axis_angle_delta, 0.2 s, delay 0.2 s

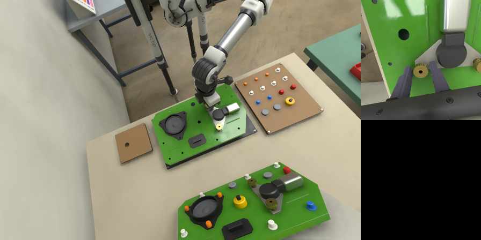R 640 -57 60, 0 0 -100, 99 12 0, 34. Base. Camera 964 -179 705, -44 -2 -90, 37 91 -20

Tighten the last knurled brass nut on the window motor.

position: 0.0 0.0 0.0; rotation: 0.02 0.04 1.00 2.3; gripper: 0.0
